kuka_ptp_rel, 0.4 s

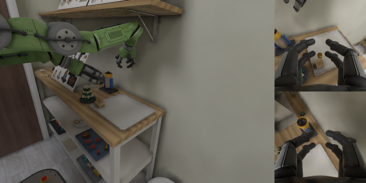R joints 8 -5 76 33 67 -100 61, 635 -126 221, 39 54 -75, 81 -58 -1, 27, tips 18 -21 146, 18 22 147, -18 22 147, -18 -21 147. L joints -54 -42 58 84 -16 -56 141, 436 -130 178, 77 -40 -50, -47 -88 0, 25, tips 18 20 147, 18 -21 147, -18 -21 147, -18 21 146. Torso joints 772. Base. Camera 19 -691 403, 74 54 -40, 61 -79 7

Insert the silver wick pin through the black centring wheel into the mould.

R: GRIP(26.6)
L: PTP_REL {A1 -0.02, A2 0.53, A3 -1.51, A4 -0.91, A5 -1.51, A6 1.90, A7 0.81}
L: GRIP(25.1)
